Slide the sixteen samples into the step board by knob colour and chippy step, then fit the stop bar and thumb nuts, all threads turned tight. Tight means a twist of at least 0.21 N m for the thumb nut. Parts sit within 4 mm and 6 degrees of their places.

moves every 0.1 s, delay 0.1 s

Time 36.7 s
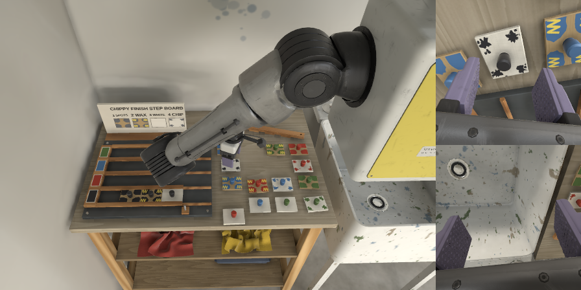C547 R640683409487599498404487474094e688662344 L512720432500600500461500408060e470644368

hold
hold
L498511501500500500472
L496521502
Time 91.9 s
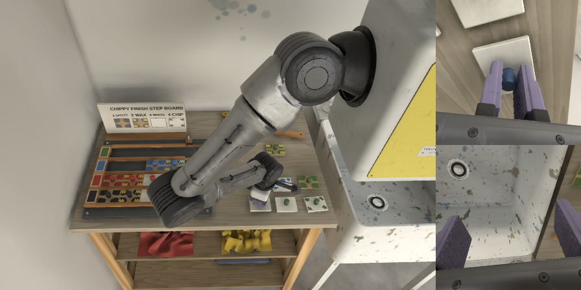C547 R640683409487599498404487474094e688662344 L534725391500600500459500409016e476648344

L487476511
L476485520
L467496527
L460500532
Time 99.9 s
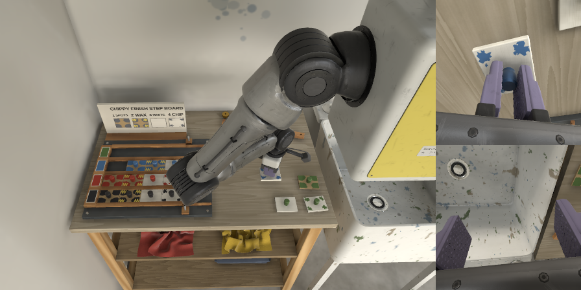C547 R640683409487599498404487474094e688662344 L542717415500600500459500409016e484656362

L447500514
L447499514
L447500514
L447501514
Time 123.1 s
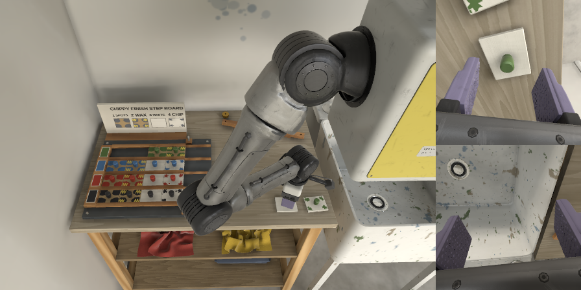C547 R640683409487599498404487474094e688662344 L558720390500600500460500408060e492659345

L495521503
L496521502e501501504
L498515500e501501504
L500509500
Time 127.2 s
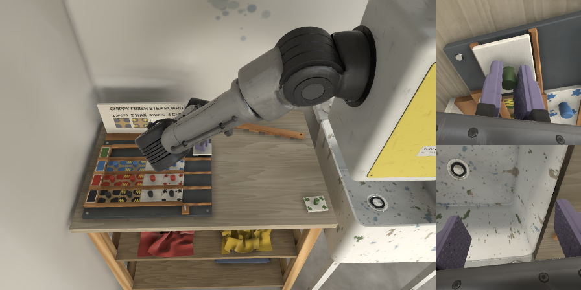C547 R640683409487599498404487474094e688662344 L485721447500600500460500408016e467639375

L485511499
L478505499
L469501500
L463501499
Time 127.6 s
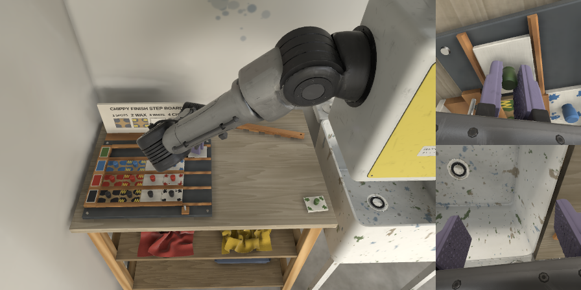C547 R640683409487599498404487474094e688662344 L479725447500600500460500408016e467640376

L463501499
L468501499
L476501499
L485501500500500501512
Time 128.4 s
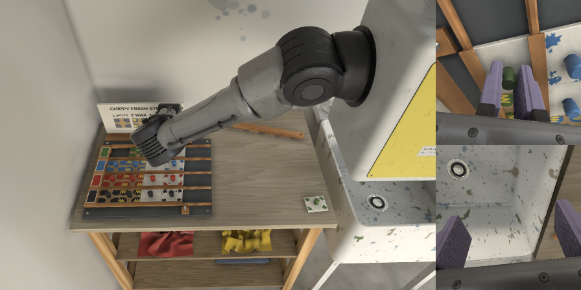C547 R640683409487599498404487474094e688662344 L460725446500600500460500408018e464636376

hold
hold
hold
L507492498
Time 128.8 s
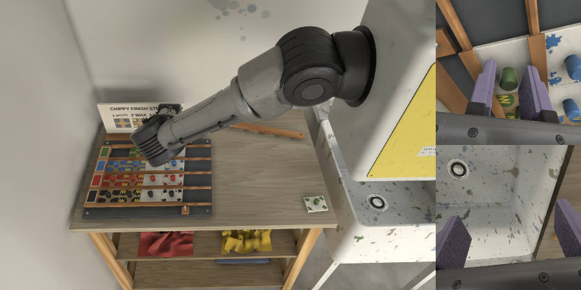C547 R640683409487599498404487474094e688662344 L460725446500600500460500408028e464637377

L515484497500500500532
L527483499
L540487500499499499500
L550492495e501503496
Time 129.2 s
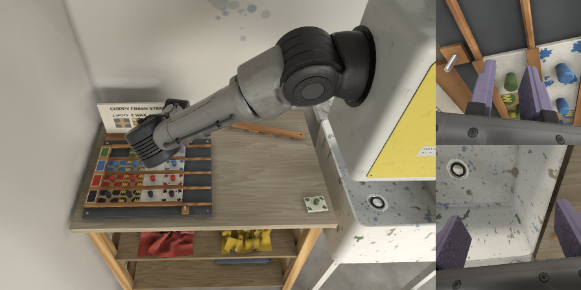C547 R639683409487599498404487474094e688662344 L468719446500600500460500408030e462635374

L553496486500499500500
L551499479
L551501475500499500500
L550501474
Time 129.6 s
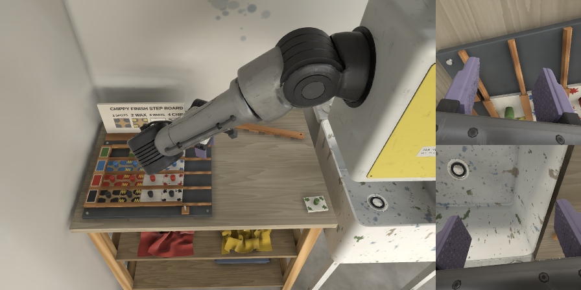C547 R640683409487599498404487474094e688663344 L491718439499600500461500408060e464637371

L550501474500499499500
L550502474
L550502474499499500500
L550501474499498500500
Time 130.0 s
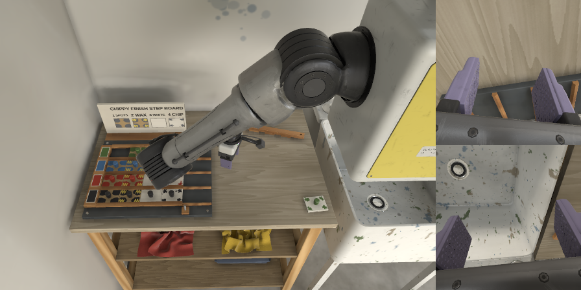C547 R640683409487599498404487474094e688663344 L513718427500600500463500407060e468643365

L550501474e520517491
L549502474e522517491
L549501474500499500500e525519490
L550501474e528520489
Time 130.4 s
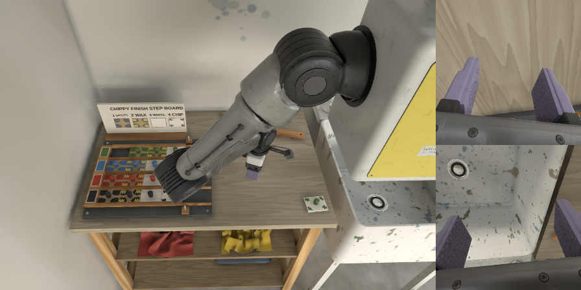C547 R639683409487599498404487474094e688662344 L535719416500600500464500407060e478651361

L550501474500499500500e530520489
L550501474e532519489
L550501474500499500500e534518489
L550501474e536516489
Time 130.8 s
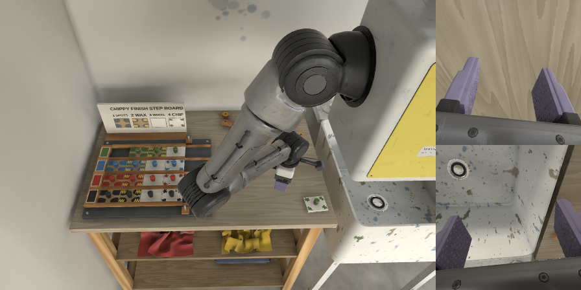C547 R640683409487599498404487474094e688662344 L557719404500600500466500406060e491660356

L548502474500499500500e536514489
L544501477
L537501480
L527500486
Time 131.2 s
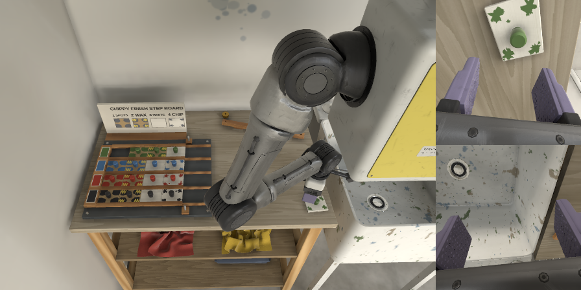C547 R640683409487599498404487474094e688662344 L577720394499600500467500406060e507666351

L515500492500499499500
L506501496
hold
hold
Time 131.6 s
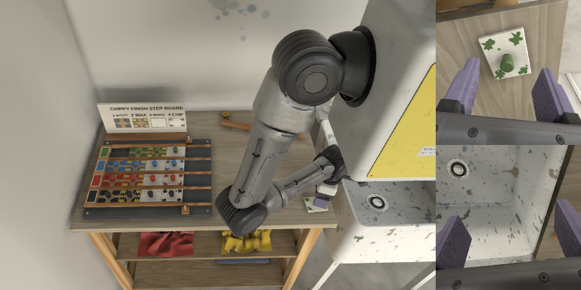C547 R640683409487599498404487474094e688662344 L583720391500600500468500405060e513668349

hold
L498510502500500500472
L496520502
L497521502e498500505
L498516501
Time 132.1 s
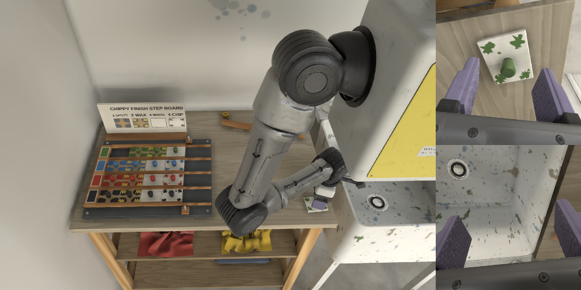C547 R640683409487599498404487474094e688662344 L582724391500600500468500405059e513668349

L499508501
hold
hold
L500500500500500500468
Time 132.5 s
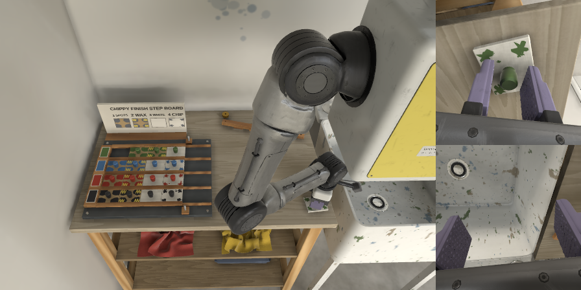C547 R640683409487599498404487474094e688662344 L582729391500600500468500405032e513668350

hold
hold
hold
hold
hold
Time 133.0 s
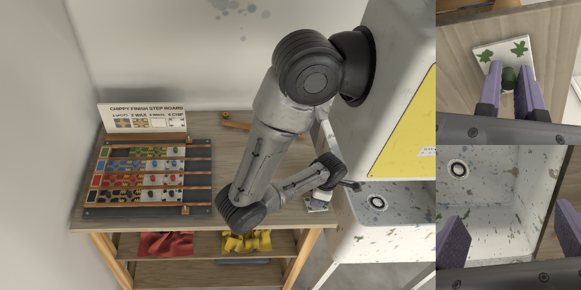C547 R640683409487599498404487474094e688662344 L582729391500600500468500405017e513668350

hold
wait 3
L500489500
L499479500
L493474504
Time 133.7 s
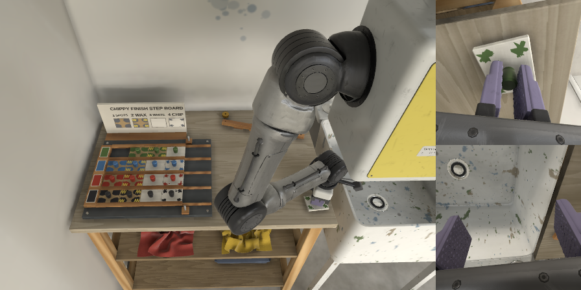C547 R640683409487599498404487474094e688662344 L582725391500600500468500405016e512667350

L485476508
L473485515500501501500e478494509
L463495521e470492513
L456500526500502500500
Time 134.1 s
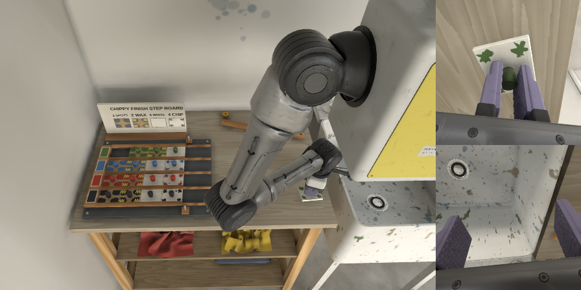C547 R640683409487599498404487474094e688662344 L573717396500600500467500406016e507666351

L453501527
L452500527500501500500
L452500528500501500500e466482514
L451500529500502500500
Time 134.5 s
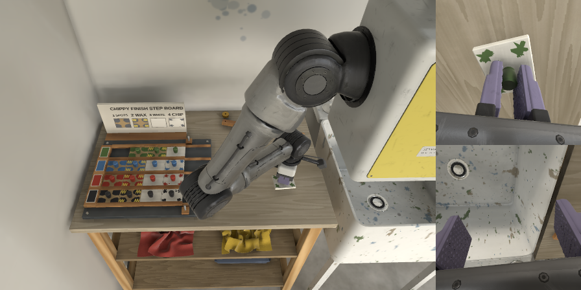C547 R640683409487599498404487474094e688662344 L553717408500600500465500406016e492660356

L451500528
L452500527500501500500
L452500527500502500500
L452500528
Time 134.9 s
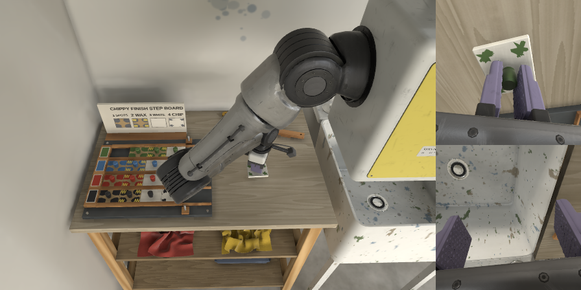C547 R640683409487599498404487474094e688662344 L531717420500600500463500407016e479652361

L452500528500501501500
L452500527500502501500e481482514
L452500528
L451501528500501500500
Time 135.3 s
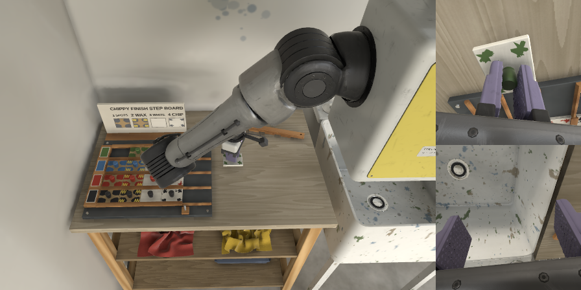C547 R640683409487599498404487474094e688662344 L510718432500600500460500408016e470644367

L453504526500501500500
L458506524
L465507520
L476507514
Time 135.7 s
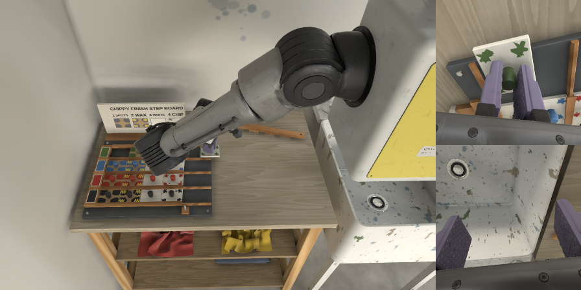C547 R640683409487599498404487474094e688662344 L491719443500600499460499409016e466640372

L486505508
L494502504
L498500501
hold
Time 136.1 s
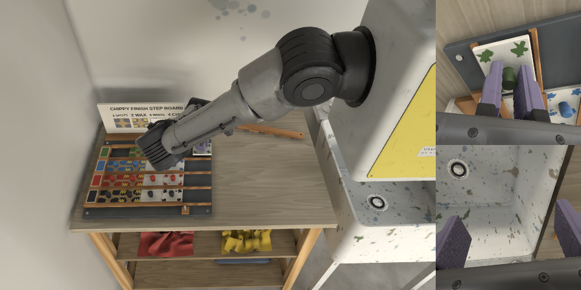C547 R640683409487599498404487474094e688662344 L485721447500600500460500409016e467640375

hold
L497507500
L493514500
L486511499
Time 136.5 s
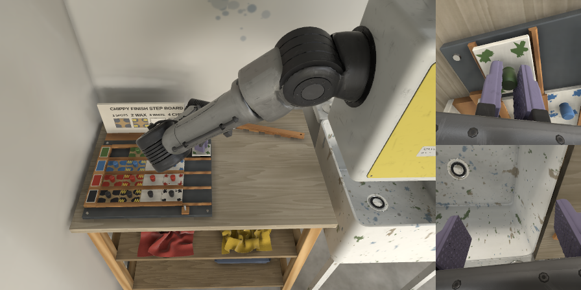C547 R640683409487599498404487474094e688662344 L484723447500600500460500409016e467640375

L478505499
L469501499
L464501499
L463501499
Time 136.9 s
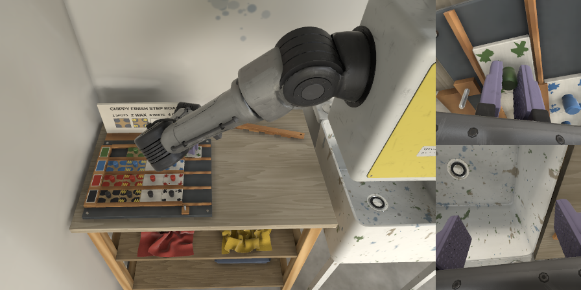C547 R640683409487599498404487474094e688662344 L473725446500600500460500409016e467639375

L467501499
L476501499
L485501500
L492501500
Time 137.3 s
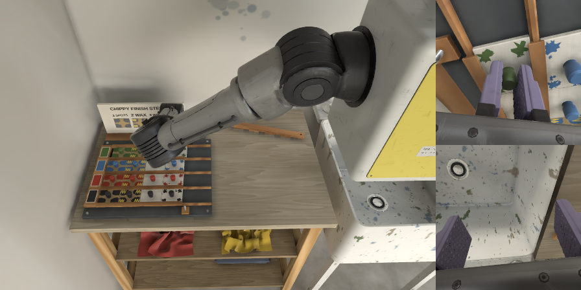C547 R639683409487599498404487474094e688662344 L461725446500600500460500409016e465637376

L495501500500500500512
hold
L497501500
hold
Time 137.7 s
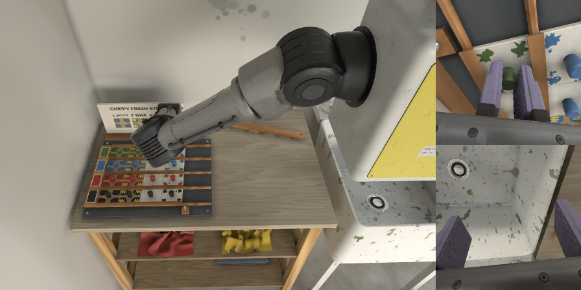C547 R640683409487599498404487474094e688662344 L460725446501600500460500409016e464637376

hold
hold
hold
hold
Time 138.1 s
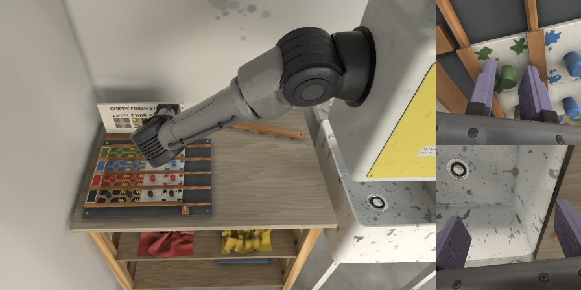C547 R640683409487599498404487474094e688662344 L459725446500600500460500408028e464637377

hold
L507492498
L515484497500499500532e491489493
L528483499500498500500
L540488504500498500500
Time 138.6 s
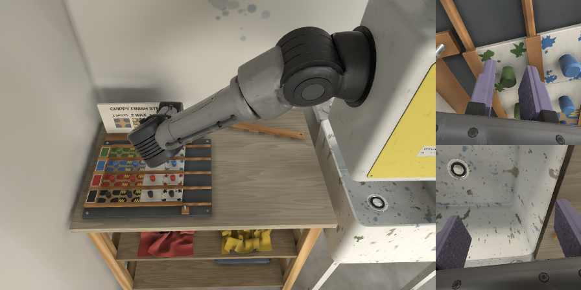C547 R640683409487599498404487474094e688662344 L462722445500600500460500408028e463635375

L550493511500498500500
L553495517500497500500
L551497523500497500500
L550500526500497500500
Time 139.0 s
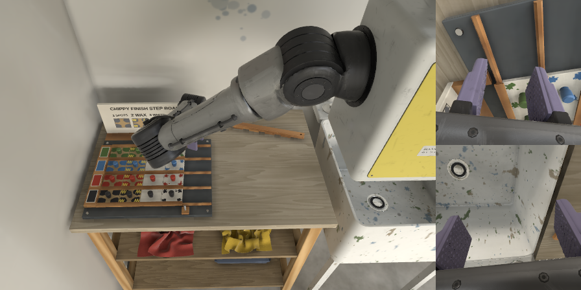C547 R640683409487599498404487474094e688662344 L482718450500600500464500407050e466638377

L550501527500497499500
L550501527500497499500
L549501527500497500500
L550501528500497500500e533513531
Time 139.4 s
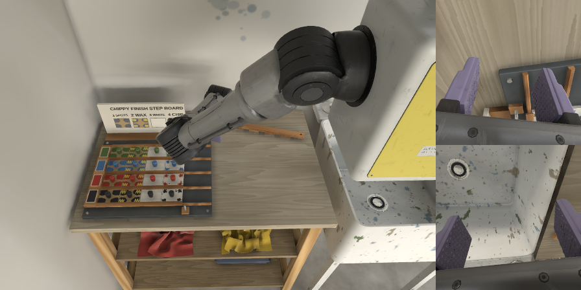C547 R640683409487599498404487474094e688662344 L504718461500600500468500405060e479647387

L550501528500497500500
L548500527500497500500
L544500524500497500500
L537500520500498500500
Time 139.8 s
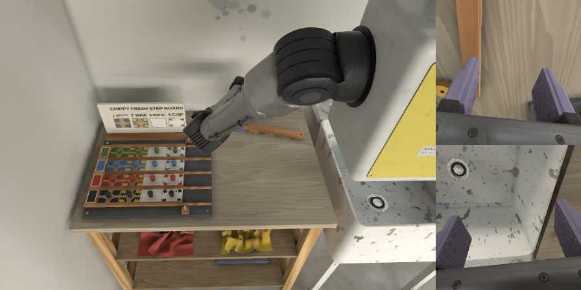C547 R640683409487599498404487474094e688662344 L526718473500600500473500404060e494652401

L526500514
L516500509500499500500
L507500504
hold
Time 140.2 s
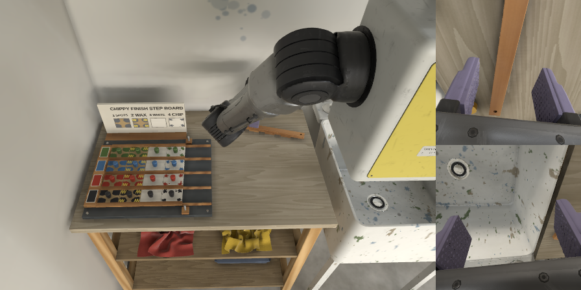C547 R640683409487599498404487474094e688662344 L538718480500600499475499403060e505653408

hold
L506506498501500500478
L513512497
L518518495
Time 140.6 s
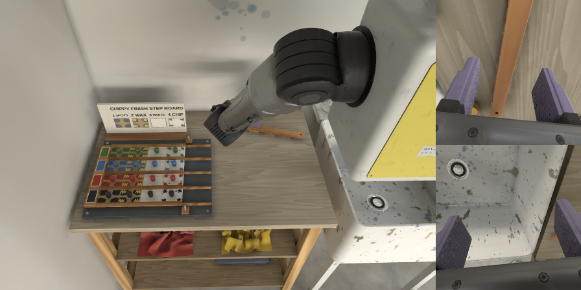C547 R639683409487599498404487474094e688662344 L539719480500600500475500403060e506654408

L516521496
L510518497
L503511499
L500505500
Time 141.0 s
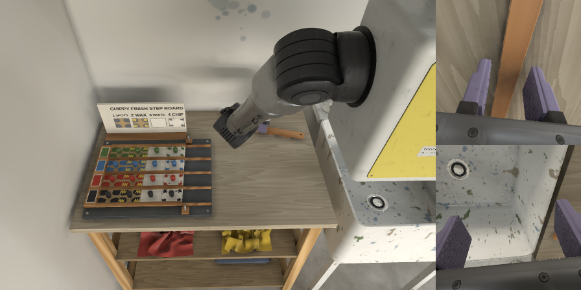C547 R640683409487599498404487474094e688662344 L546727478500600500475500403038e512656408

hold
L500500500
L500500500500500500472
hold
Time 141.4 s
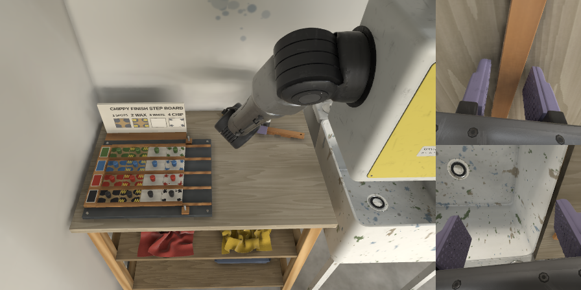C547 R640683409487599498404487474094e688662344 L546729478500600500475500403038e513656408

hold
hold
hold
hold
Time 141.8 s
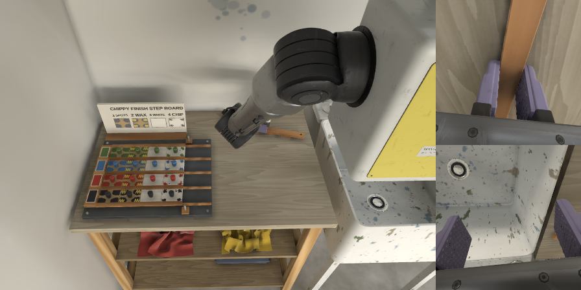C547 R640683409487599498404487474094e688662344 L546729478500600500475500403021e513656408

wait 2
L500490500500501500500
L499479500500502500500e487496500
L496470498500504500500
L493467494500507500500
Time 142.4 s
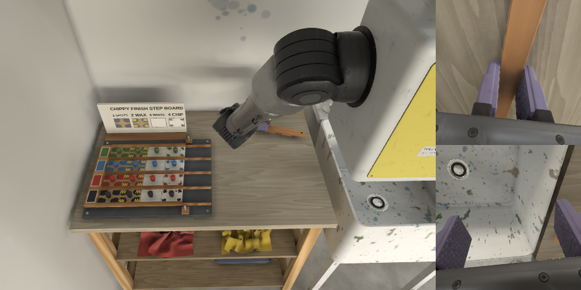C547 R640683409487599498404487474094e688662344 L546724478500600500474500404021e511655408

L486477485499511500500
L478490478499514500500
L472498474499516500500
L471500472500518500500
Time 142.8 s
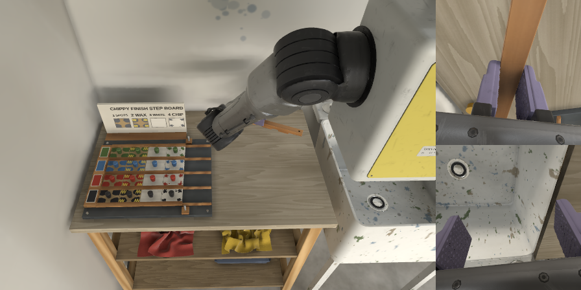C547 R640683409487599498404487474094e688662344 L540714473500600500459500409021e499653403

L471500472500519500500
L470500472500518500500
L470500472500518500500e466484479
L470500471500518500500
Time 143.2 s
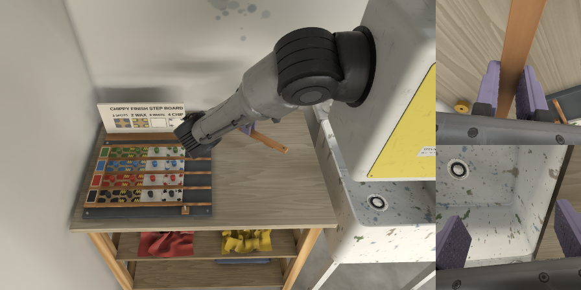C547 R640683409487599498404487474094e688662344 L527714460500600500436500424021e484650393

L470500472499518500500
L471500472499518500500
L471500472500518500500
L470500471500518500500
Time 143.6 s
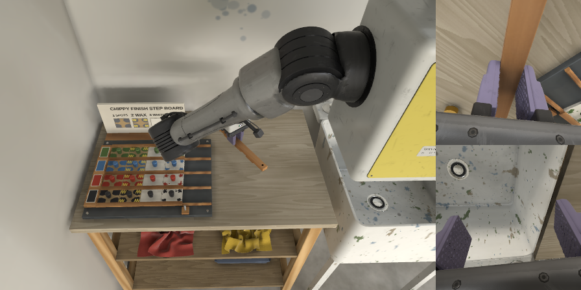C547 R640683409487599498404487474094e688662344 L514714448500600500417500444021e471641384

L470500471500518500500
L470500472500518500500
L471500472499518500500
L469500472499518500500
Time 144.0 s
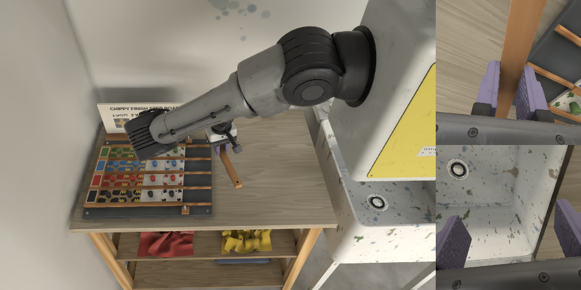C547 R640683409487599498404487474094e688662344 L501714435500600500405500469021e460631375

L463502474500516500500
L457504478500514500500
L458504485500509500500
L464505493500504500500
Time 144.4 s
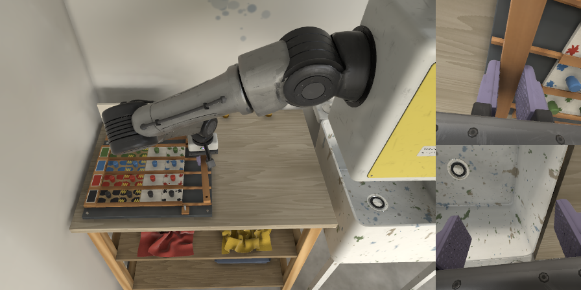C547 R640683409487599498404487474094e688662344 L485715424500600500400500494021e452619369

L474504497
L484503499
L492501500
hold
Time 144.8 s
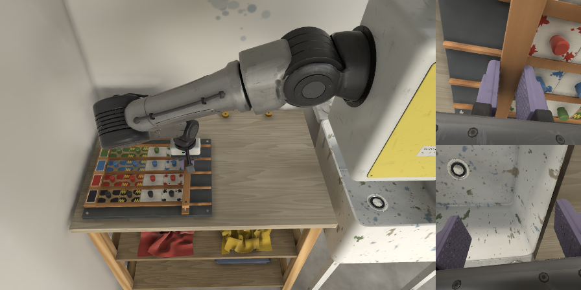C547 R640683409487599498404487474094e688662344 L473717422500600500400500498021e450614368

hold
hold
L501501500
L501503500500501500500
L500505500
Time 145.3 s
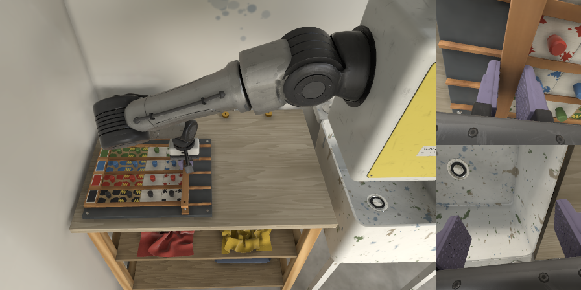C547 R640683409487599498404487474094e688662344 L472718422500600500400500498021e450614368

L500506500
L501506500
L501505500
L501505500
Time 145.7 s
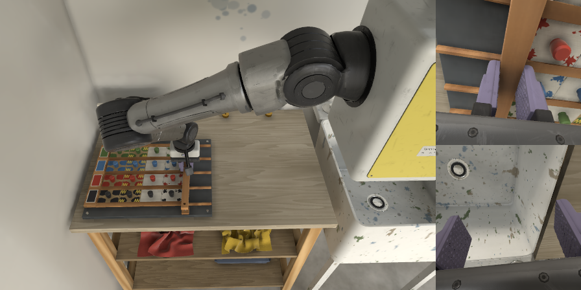C547 R640683409487599498404487474094e688662344 L473720422500600500400500498021e451616368

L501506500
L501506500
L501505500
L501505500
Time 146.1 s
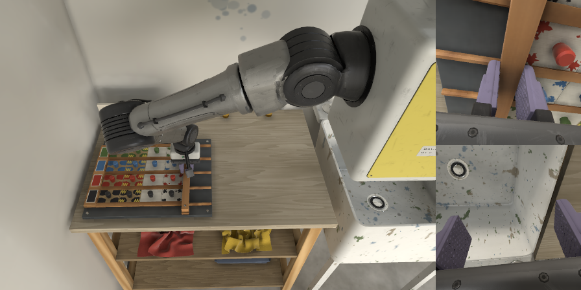C547 R639683409487599498404487474094e688662344 L473723422500600500400500498021e452619368

L501506500
L501506500
L501505500
hold
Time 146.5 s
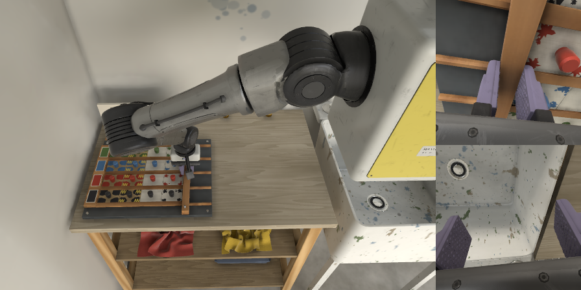C547 R639683409487599498404487474094e688662344 L473725422500600500400500498021e453620368

hold
L501500500500500500500
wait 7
L501500500500500500513
hold
hold
hold
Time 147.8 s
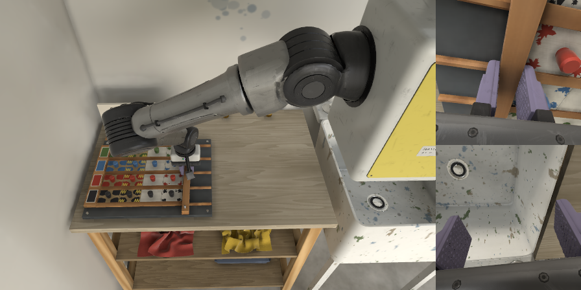C547 R639683409487599498404487474094e688662344 L473725422500600500400500498026e453621368

hold
L499493500
L499484500
L501476503500499500500
